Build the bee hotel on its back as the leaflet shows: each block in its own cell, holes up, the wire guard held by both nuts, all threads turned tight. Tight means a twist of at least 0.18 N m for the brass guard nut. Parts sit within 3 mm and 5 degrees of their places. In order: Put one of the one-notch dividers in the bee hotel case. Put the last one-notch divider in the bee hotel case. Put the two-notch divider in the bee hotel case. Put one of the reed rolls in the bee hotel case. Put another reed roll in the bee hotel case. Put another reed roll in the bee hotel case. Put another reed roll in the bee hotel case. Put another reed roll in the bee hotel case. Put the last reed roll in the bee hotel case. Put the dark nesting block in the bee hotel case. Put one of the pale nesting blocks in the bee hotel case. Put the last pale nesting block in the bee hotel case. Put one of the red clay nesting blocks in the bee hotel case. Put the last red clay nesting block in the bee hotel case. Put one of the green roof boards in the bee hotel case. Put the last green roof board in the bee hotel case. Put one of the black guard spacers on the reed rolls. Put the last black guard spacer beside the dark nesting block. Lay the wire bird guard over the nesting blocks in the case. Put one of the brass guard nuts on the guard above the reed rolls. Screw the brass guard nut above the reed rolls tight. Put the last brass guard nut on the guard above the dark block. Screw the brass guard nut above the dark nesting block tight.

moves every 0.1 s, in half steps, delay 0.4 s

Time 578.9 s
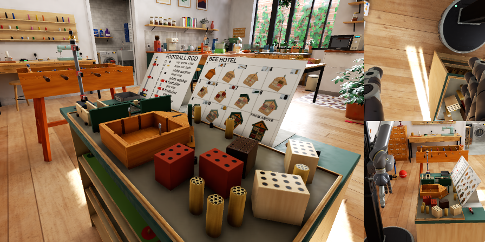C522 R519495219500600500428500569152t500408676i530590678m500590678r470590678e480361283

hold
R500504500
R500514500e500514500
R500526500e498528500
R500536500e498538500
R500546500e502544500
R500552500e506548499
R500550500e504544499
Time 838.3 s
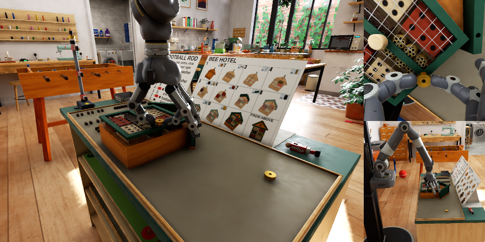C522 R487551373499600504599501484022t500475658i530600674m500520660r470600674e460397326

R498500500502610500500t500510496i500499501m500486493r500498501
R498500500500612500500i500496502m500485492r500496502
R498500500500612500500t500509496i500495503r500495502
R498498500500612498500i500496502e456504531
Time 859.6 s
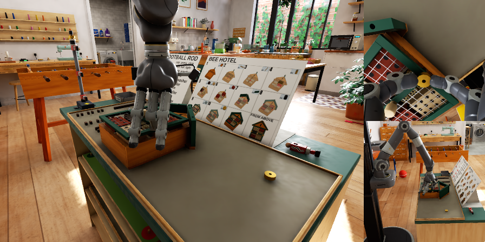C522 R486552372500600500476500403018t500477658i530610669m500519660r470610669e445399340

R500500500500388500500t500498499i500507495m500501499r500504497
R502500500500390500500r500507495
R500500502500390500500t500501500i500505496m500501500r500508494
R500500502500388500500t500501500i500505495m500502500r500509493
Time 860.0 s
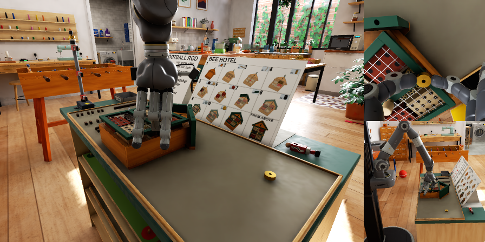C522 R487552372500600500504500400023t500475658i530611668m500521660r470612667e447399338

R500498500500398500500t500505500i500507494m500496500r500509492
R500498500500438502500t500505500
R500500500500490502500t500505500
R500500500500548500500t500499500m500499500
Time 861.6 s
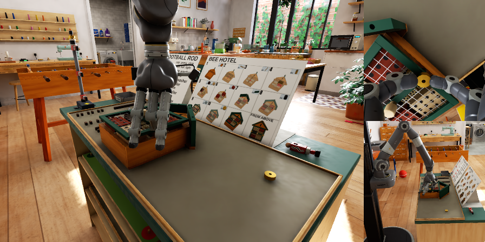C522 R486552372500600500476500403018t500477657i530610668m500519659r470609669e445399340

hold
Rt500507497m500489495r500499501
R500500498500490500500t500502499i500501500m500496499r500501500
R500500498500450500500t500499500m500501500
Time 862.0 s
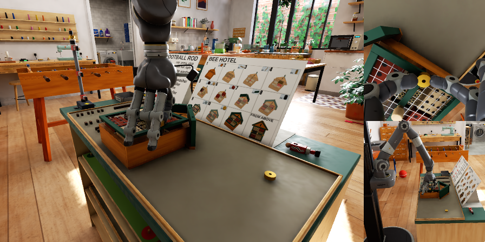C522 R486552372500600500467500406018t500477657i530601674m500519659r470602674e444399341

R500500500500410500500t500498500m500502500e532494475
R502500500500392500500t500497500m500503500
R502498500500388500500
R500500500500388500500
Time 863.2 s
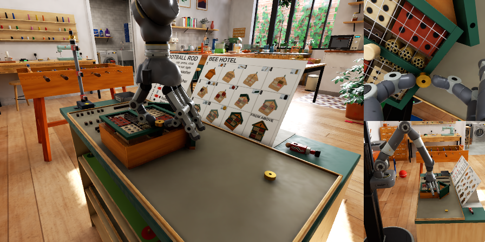C522 R487552373500600500597500476025t500474657i530610669m500522660r470611668e458398330

R500500498500612500500t500510496i500493506m500485492r500493506
R498500500500612498500i500492506r500492506
R498498500500612500500t500510495i500492506m500486493r500494504
R498498500500610500500i500492506r500495503e469502521
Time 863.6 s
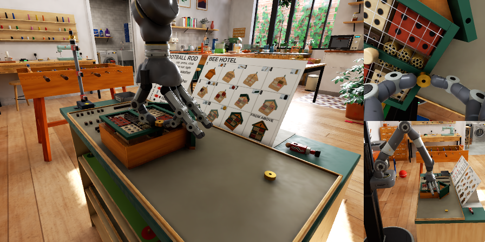C522 R487552373500600500591500459022t500475658i530624657m500520660r470622659e456398331

R498500500500602500500t500507497i500495503m500489495r500497502
R498498500500562500500t500502499i500501499m500496498r500501499
R500498500500510498500t500499500i500505497m500501500r500503498
R500500498500452498500t500497500m500502500
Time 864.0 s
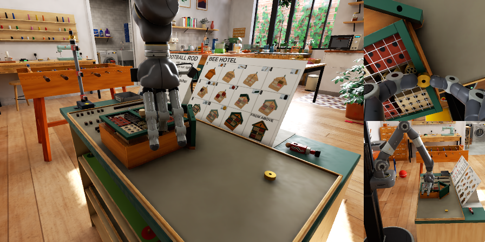C522 R487552372500600500516500401019t500477657i530614665m500519659r470612667e449399337

R500500498500406500500t500497500m500502500
R502498500500390500500i500500499
R502498500500388500500i500502498
R500500500500388500500i500504497
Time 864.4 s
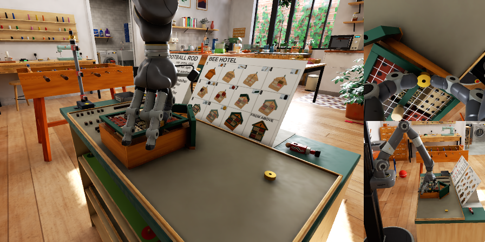C522 R487552372500600500469500405021t500476658i530613666m500520660r470611668e445399340

R502500502500390500500t500501500i500505496m500502500r500504497e538500474
R502500502500390500500i500505496r500508494
R502500502500398500500t500505500i500509492m500496500r500512490
R500500500500438500500t500501500
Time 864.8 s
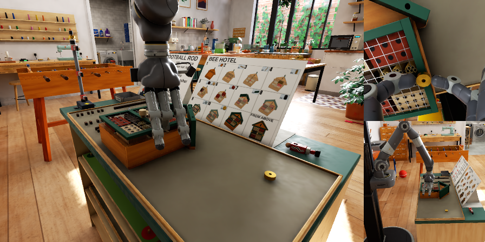C522 R487552372500600500546500411025t500473658i530613667m500522660r470612667e451398335

R500500500500490502500m500495500
R500500498500548502500m500499500
R500500498500592500500t500504498i500502498m500495497r500498502
R498500498500610500500t500508496i500498501m500490494r500493506
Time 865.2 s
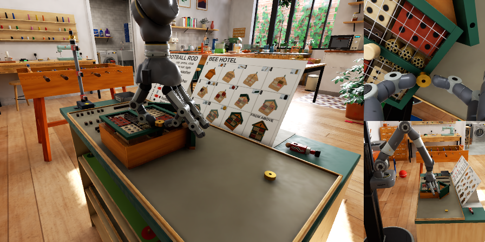C522 R487552373500600500597500476025t500474658i530617664m500523660r470620661e459398330

R498500500500612500500t500510495i500494504m500486492
R500500500500612500500t500509496i500493505r500492506
R498498500500612500500i500496503m500486493r500492506e469502521
R498498500500610500500t500509497i500499501r500492506
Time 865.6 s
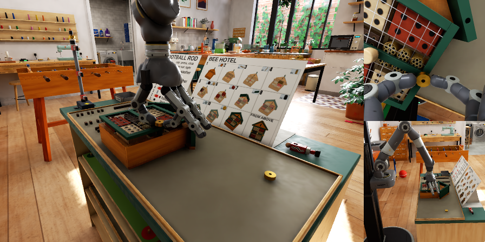C522 R487552372500600500587500450022t500475658i530621661m500520660r470625657e456398331

R500498500500602500500i500501500r500492505
R500498500500562500500r500492505
R500498500500520500500r500492505
Ri500497502r500492505
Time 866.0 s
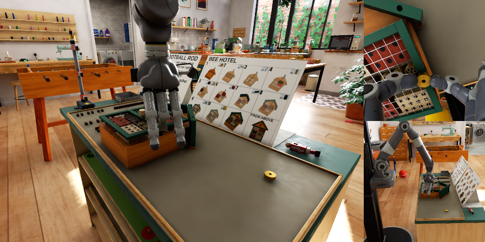C522 R487552372500600500516501401019t500477657i530608670m500519659r470615664e449399337

Ri500496502r500492504
Rt500506497i500497502m500489495r500496502
Rt500502499i500501499m500496498r500502499
R500498500500490498500t500499500i500504498m500501500r500506497
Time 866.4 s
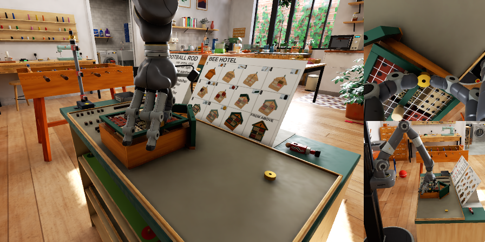C522 R487552372500600501467501406018t500477657i530608670m500519659r470606671e445399340

R500500500500450498500t500498500i500503498m500502500
R500500498498410500500t500497500m500503500
R502500498498392500500
R502500500500388500500t500498500e540496471
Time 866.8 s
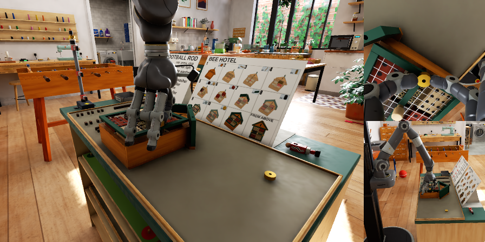C522 R487552372500600501467501406019t500477657i530605672m500519660r470600674e445399340

R500500500500388500500i500503498
R502500500500390500500i500506496r500507495
R500500502500390500500t500500501i500512492m500501500r500514491
R500500502500398502500t500505500i500521484m500496500r500519486
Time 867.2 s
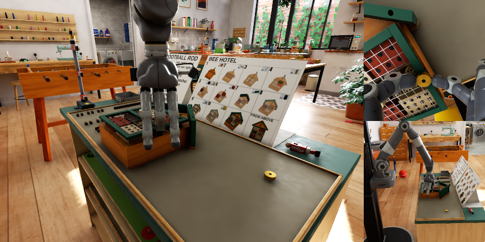C522 R487552372500600500526500403025t500474658i530604673m500522660r470604672e449399337

R500500500500438502500t500506500m500495500
R500500500500490500500
R500500498500548500500t500499500m500499500
R500500498500592500500t500502498i500499500m500494497r500502498
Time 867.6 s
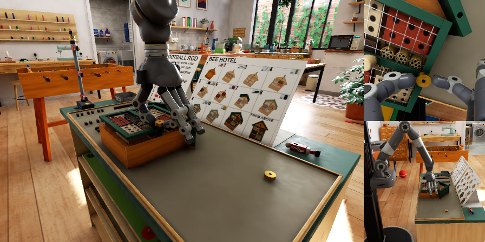C522 R487552373501600500591499458027t500473658i530607671m500523660r470611668e457398331

R500500498500610500500t500506497i500495504m500488494r500498502
R500500500500612500500t500509496i500493506m500485492r500494505e473500519
R500500500500612500500t500509496i500492506r500492506
R500498500500612500500t500510496i500492506m500485493r500491507
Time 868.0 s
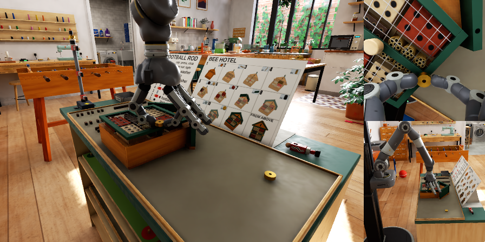C522 R487552373500600500595500468021t500476658i530624657m500521661r470622660e458398331

R498498500500610500500i500492506r500493505
R498500500500602500500t500507497i500495503m500489495r500495503
R500498500500562500500t500502499i500501499m500496498r500501499
R500498500500512498500t500499500i500505497m500500499r500505496
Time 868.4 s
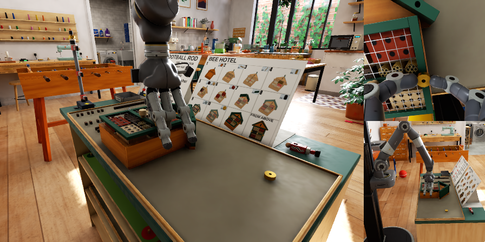C522 R487552372500600500547500412019t500477657i530619662m500519660r470618663e451399335

R500500498500452498500t500497500m500501500
R502500498500406500500t500496500m500502499r500503498
R502500500500390500500
R502500500500388500500i500502498e540496471
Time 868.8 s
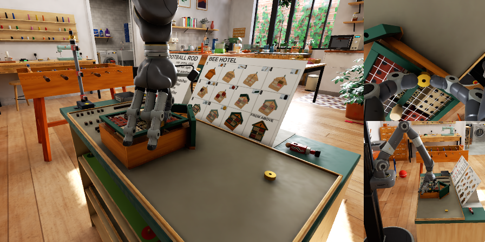C522 R486552372500600500468500405019t500477658i530610668m500519660r470609669e445399340

R500500500500388500500m500501500
R502500502500390500500t500501500i500505496m500502501r500503498
R500500502500390500500i500509493r500506495
R500500502498398500500t500506500i500509492m500496500r500509492
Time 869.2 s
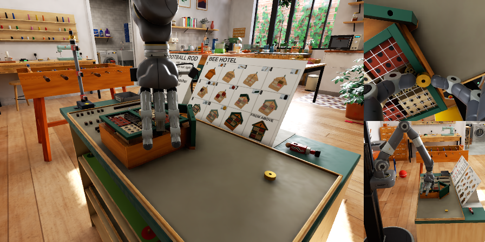C522 R487552372501600500525500403025t500473658i530616664m500522660r470615665e449399337

R500498500498438500500m500495500
R500498500500490502500t500505500i500504496m500495500
R500500498502548502500t500500499m500499500
R500500498500594500500t500502498i500503498m500494497r500503497
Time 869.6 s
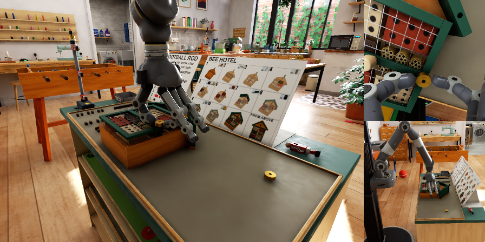C522 R487552373501600500585499448026t500473658i530617664m500523660r470617664e457398331

R500500498500610500500t500506496i500499501m500488494r500499500
R500500500500612500500t500509495i500494504m500485491r500496503e473500520
R500500500500612500500i500492506m500486492r500495504
R498500500500610500500t500510496i500492506m500485493r500496503
